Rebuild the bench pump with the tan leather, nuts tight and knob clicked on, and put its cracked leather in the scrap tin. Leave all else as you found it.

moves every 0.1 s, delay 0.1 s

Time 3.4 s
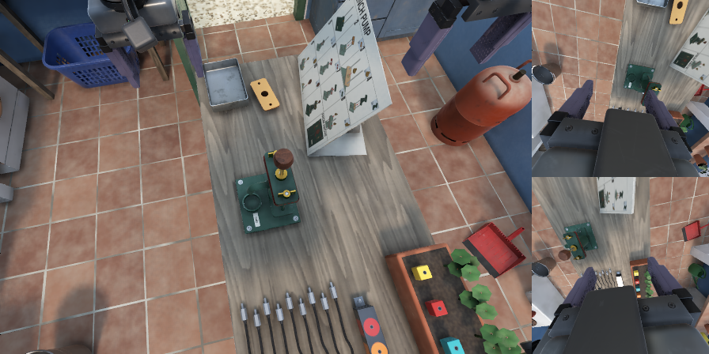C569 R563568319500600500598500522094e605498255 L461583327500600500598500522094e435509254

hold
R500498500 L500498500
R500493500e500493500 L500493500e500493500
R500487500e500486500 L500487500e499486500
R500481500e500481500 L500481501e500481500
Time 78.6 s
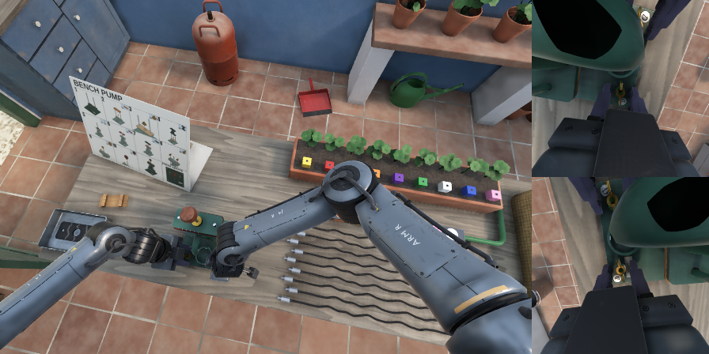C569 R464716258472596503512500599034e543613286 L438715263528596497487500401034e381613213

L500500500
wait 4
L500500499
hold
hold
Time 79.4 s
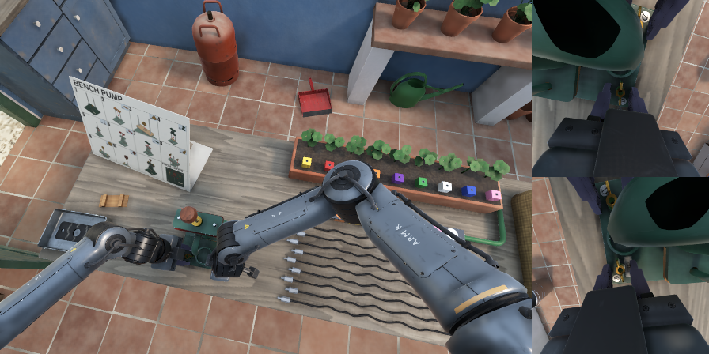C569 R464716258472596503512500599034e543613286 L438715263528596497487500401034e381613213

hold
R500500500500500500466 L500500500500500500466
hold
hold
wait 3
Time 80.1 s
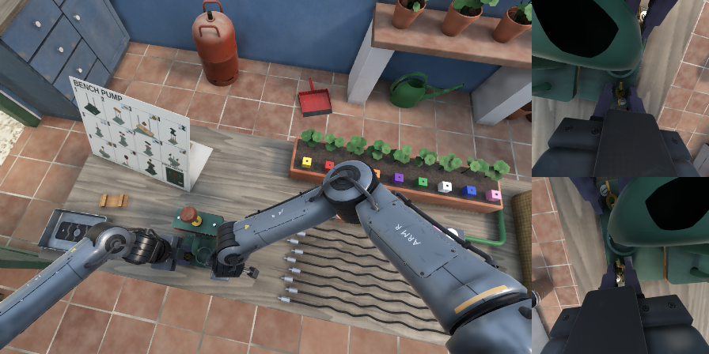C569 R464716258472596503512500599015e543613286 L438715263528596497487500401016e381613213

hold
hold
R500491500e499493504 L500492500
R500477500e500487509 L500477500
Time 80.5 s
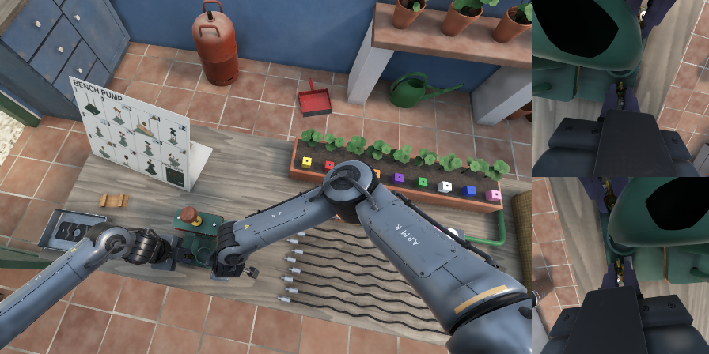C569 R464714258472596503512500599015e543612287 L438714263528596497487500401015e380612213

R500463501e502482512 L500462501
R500453501e502479513 L500452500
R499447500e500476513 L500448500
R500447500e499475512 L500447500499499500500
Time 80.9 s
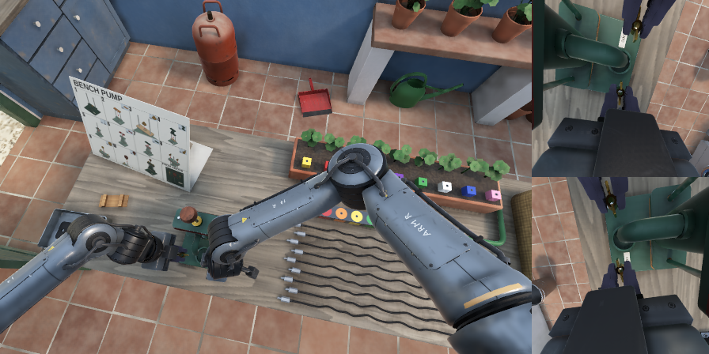C569 R464695258472596504512500599015e544603292 L438694263527596497487501401015e375604211

R500447500 L500447500
R500447500500499499500 L500447500e489471505
R501450506 L501450507e491466514
R502455518 L503455519e496467524
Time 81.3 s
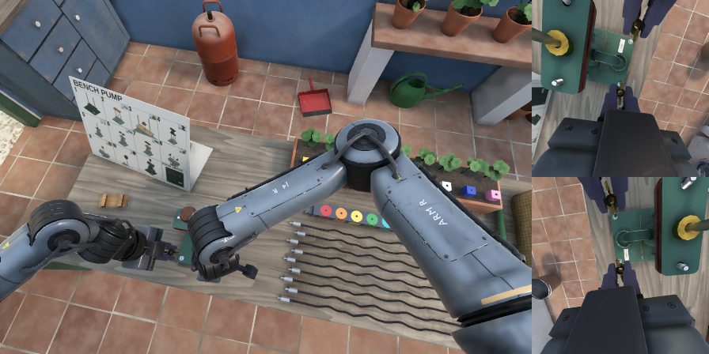C569 R464672259472596503511500599015e543591297 L438672264527596497488501401015e371592214

R506468533e514464514 L508468532e504474534
R508486544e522470513 L511485544500499500500e511481541
R508499543500499500500e523487508 L510499544e514486539
R506507531e518499504 L507506532e512492528
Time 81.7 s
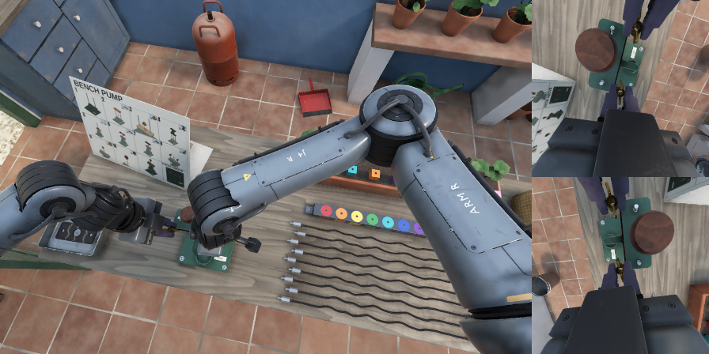C569 R467664276473596503511500599015e551580302 L442663280527596497489500401015e374583230

R502507517 L503507516
R501504506 L501504506
R500501501
hold
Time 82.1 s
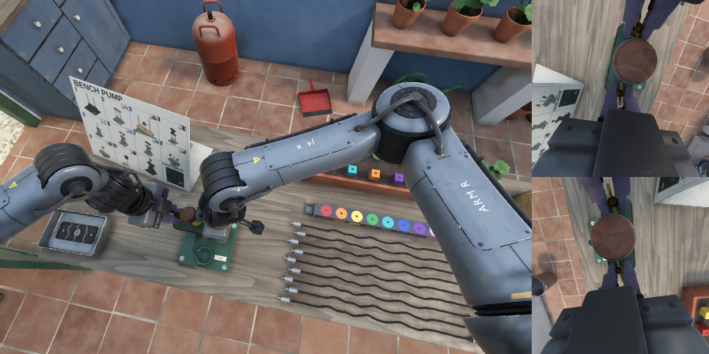C569 R467666281473596503511500599015e553581302 L443665285527596497489500401015e376583234

hold
R499503500 L499503500
R498505500 L498505500
R499504498 L499504499
L500502498
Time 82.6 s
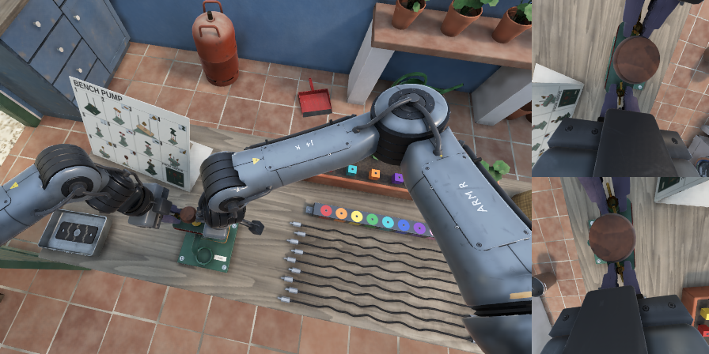C569 R467667281473596503511500599015e553581302 L443667285527596497489500401015e376583234

R501501499 L501501498
R502500500 L502501499
R502500501 L502501501499500500500
R500500502 L501501502
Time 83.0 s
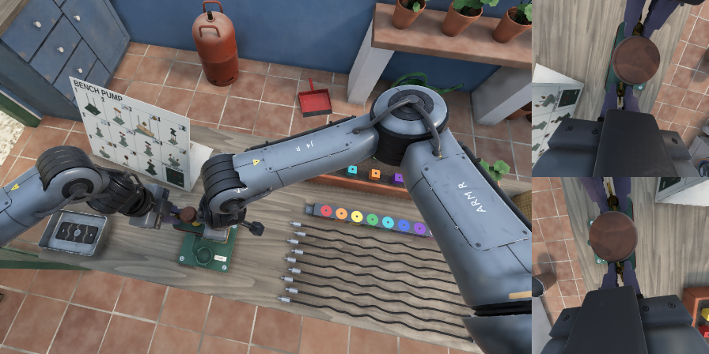C569 R468667280473596503511500599015e554582302 L443667285527596498489501401015e377584234

R499501502 L499501501
R498501501 L498500501
R499501500 L498501500
R500502500 L500502499
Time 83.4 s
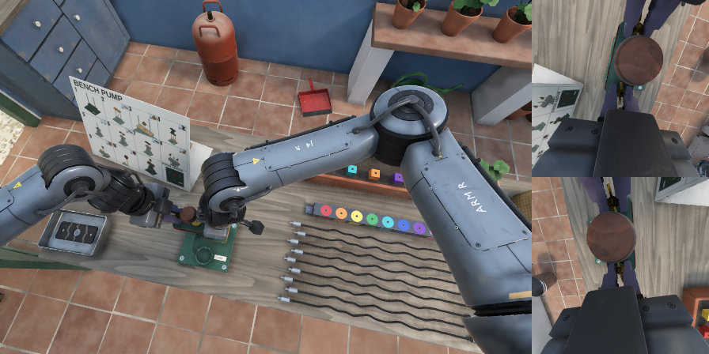C569 R467668281473596503511500599015e553582302 L443667285528596497489500401015e377584234

R500503500 L500503499
R500503500 L500503500
L500502500
R500500500
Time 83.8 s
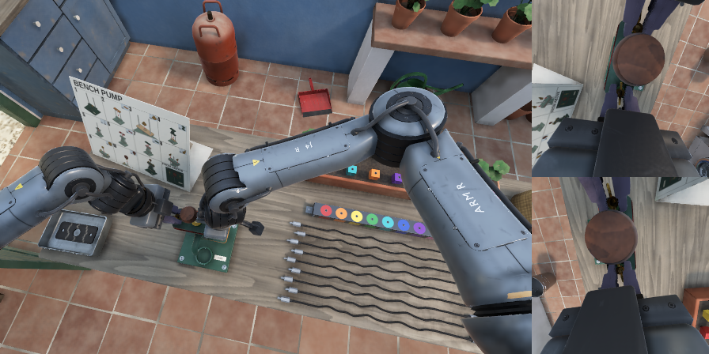C569 R467669281473596503511500599015e553583302 L443669285528596497489500401015e377584234

hold
hold
R500500500500500500540 L500500500500500500540
R500500500500500500540 L500500500500500500540
R500500500500500500540 L500500500500500500540
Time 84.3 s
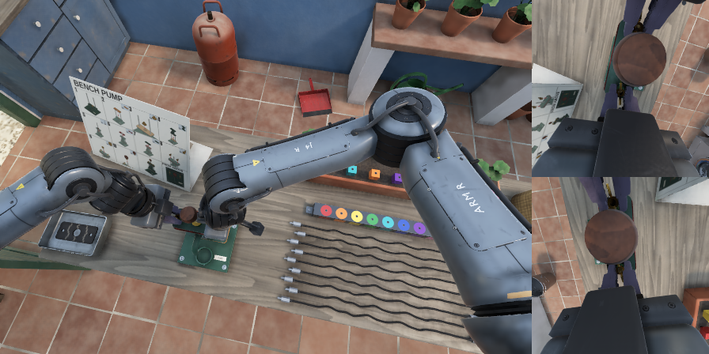C569 R467669281473596503511500599021e553583302 L443669285527596497489500401020e377584234

R500500500500500500540 L500500500500500500540
R500500500500500500528 L500500500500500500530
hold
hold
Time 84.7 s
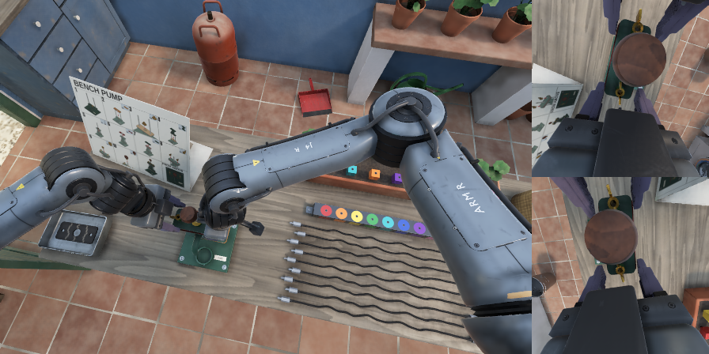C569 R467669281473596503511500599063e553583302 L443669285527596497489500401064e377584234

hold
R499500495500502500500 L499500495500502500500
R498499486500506501500 L498499486500506500500
R501499483499507501500 L500499483500507500500
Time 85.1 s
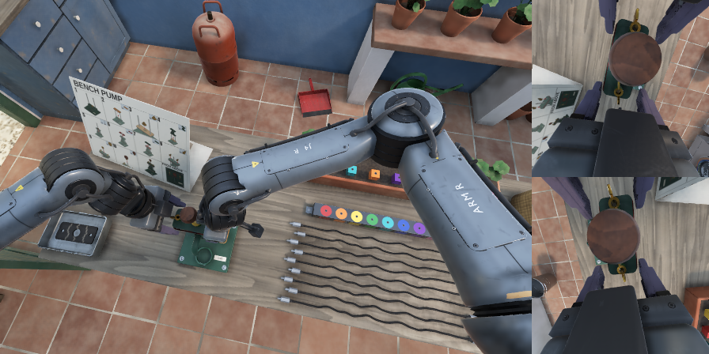C569 R467669277472596504516500599063e552583301 L442668281527596496484500401064e376584233

R507500489499504500500 L507500489
R513500493 L514500494
R517500490 L517500491
R511500484 L512500484
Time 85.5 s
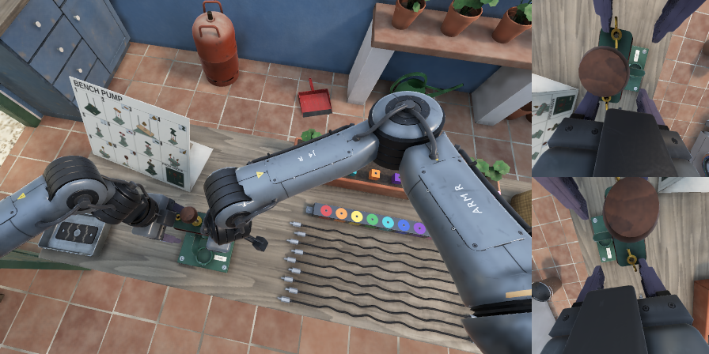C569 R473669272473596505518500598064e555585302 L448668277527596496482500402064e376585233

R501500479 L501500478
R486500481e479500496 L486500480
R472500488e469498493 L472500488
R466500502 L466500502
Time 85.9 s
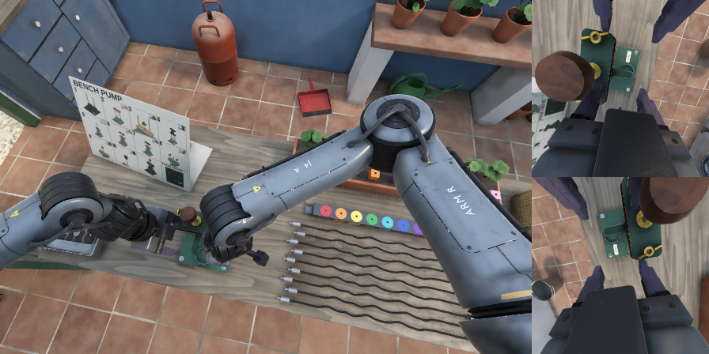C569 R467669266473596505518501598064e547585300 L443668270527596495482500402064e372584225

R468500514 L467500515
R482500522 L481500522
R498499525 L499500525
R515499521 L516500521
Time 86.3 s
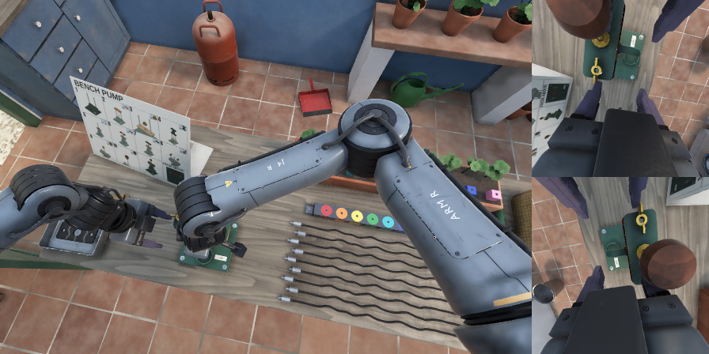C569 R459669274473596504518501598063e543584299 L434669278527596495482500402064e372583226

R530500513501500500500 L529500512500500500500e513503525
R535501499 L534500498
R532501485e522498505 L533500485
R518500477 L519500477
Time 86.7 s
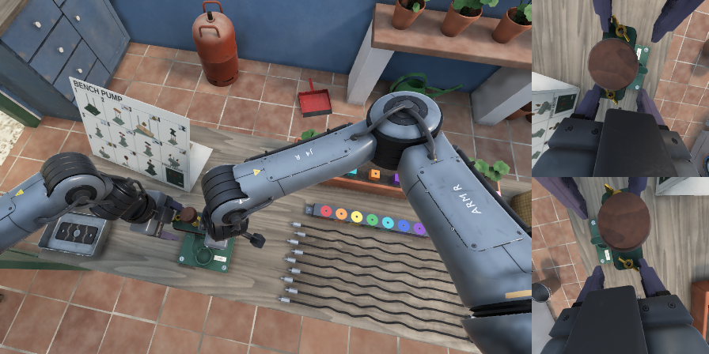C569 R472669274473596505518500598064e555584302 L447668279527596495482500402064e376585233

R502500475 L501500475
R485501479 L484500480
R470500488 L470500488
R465499502 L465500501
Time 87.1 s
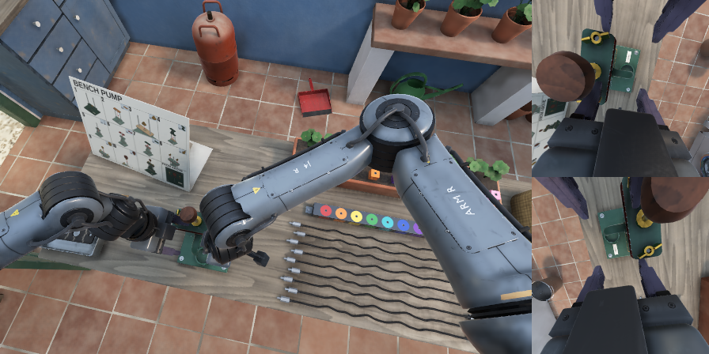C569 R467669266473596505518500598064e547585300 L443668271527596495482500402064e372584225

R468499514 L468500514
R482500522 L482500522
R499500525 L499500526
R516500521 L516500522
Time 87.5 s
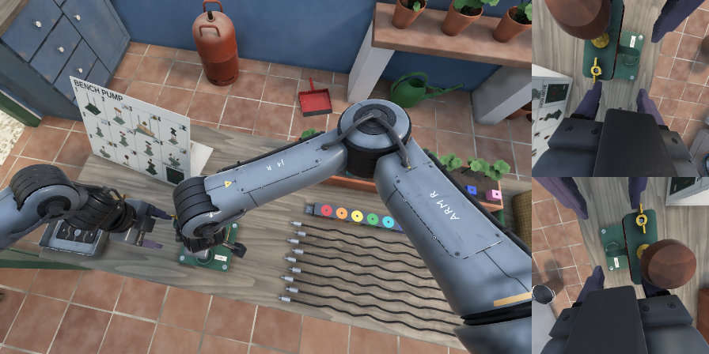C569 R459669274473596505518500598063e543585299 L434668278528596495482500402064e372583226

R529500512e530496509 L529500512
R534500499e530496508 L534500498
R532501486 L532500485
R518500477 L519500477e500499500
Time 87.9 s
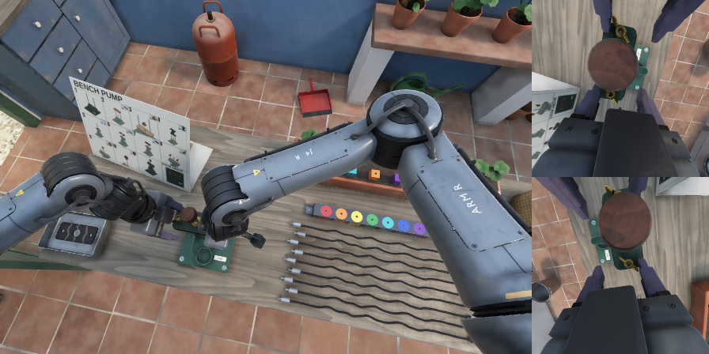C569 R472668274473596505518500598064e555584302 L447668279527596495482500402064e376586233

R501500474 L501500474e493497488
R484500479 L484500480
R471501488 L471500488
R466500502 L466500501
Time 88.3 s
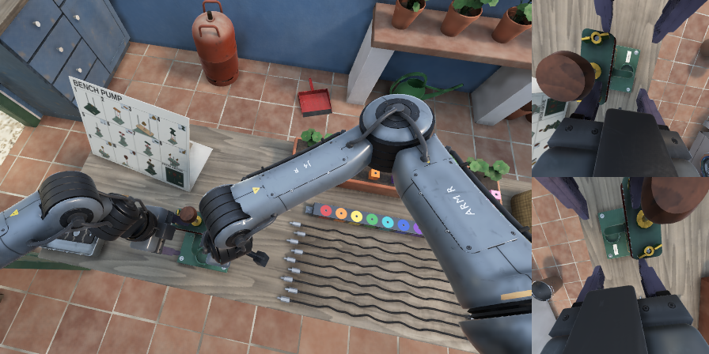C569 R467669266473596505518500598064e547585300 L443668271527596495482500402064e372583225

R468499514 L467500515
R481499523 L481500523
R499500526 L499500525
R516500521e520495507 L516500521
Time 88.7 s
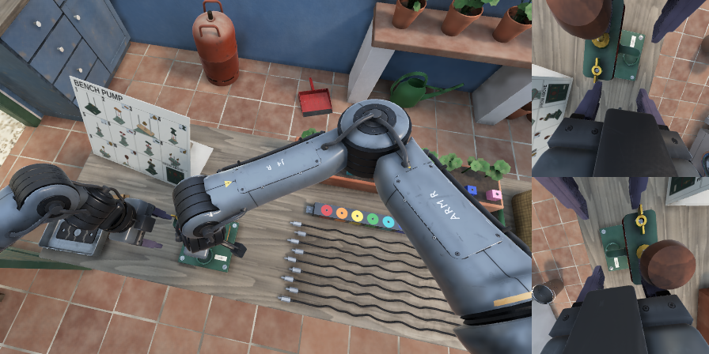C569 R459668274473596505518500598063e543585299 L434668278527596495482500402064e372583226

R529500511e529494509 L529499512
R534500499 L534500499
R533501486 L533501485
R519501477 L519500477
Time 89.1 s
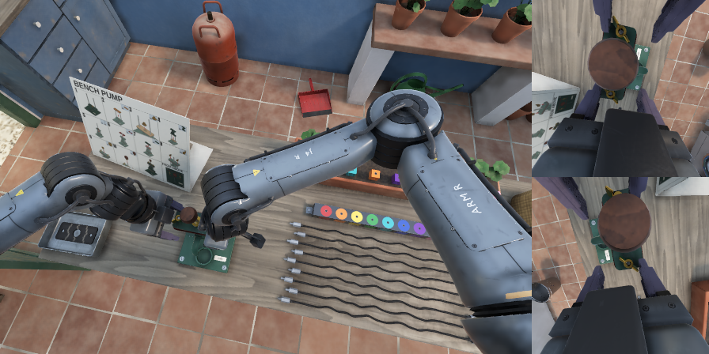C569 R472668274473596505518500598064e555584302 L447668279527596495482500402064e377585233

R501500474 L501500475
R484500479 L483500480
R470500488 L470500488
R465500502 L466500501e489489481
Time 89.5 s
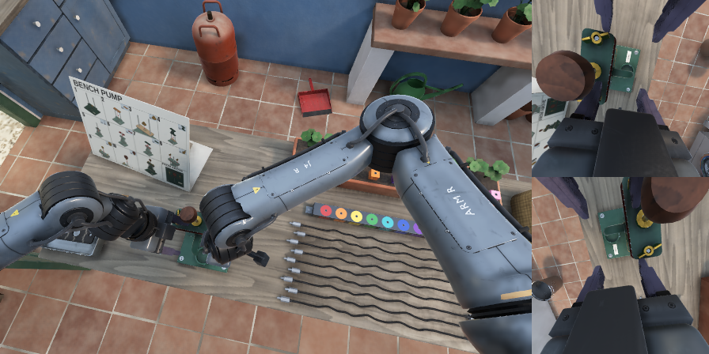C569 R467669266473596505518500598064e547586300 L443668271527596495482500402064e372584225

R468499514 L468500514
R481499523 L482499523
R499500526e508494504 L499500525
R515500521e519494507 L514500521
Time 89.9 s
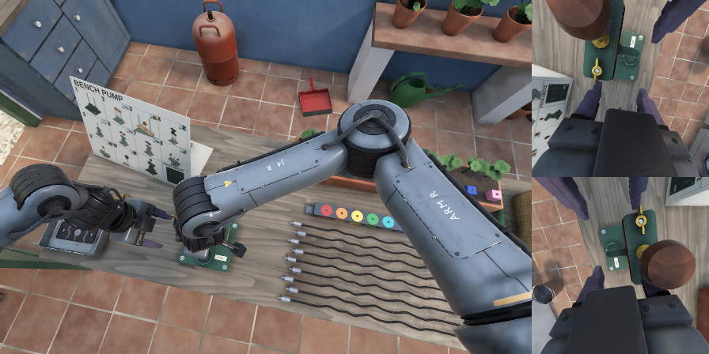C569 R459669274473596505518500598063e543584299 L434668278527596495482500402064e372582226

R525500512e526497508 L525500512
R527500501 L527500501
R524501493 L524500493
R516501488 L516500489
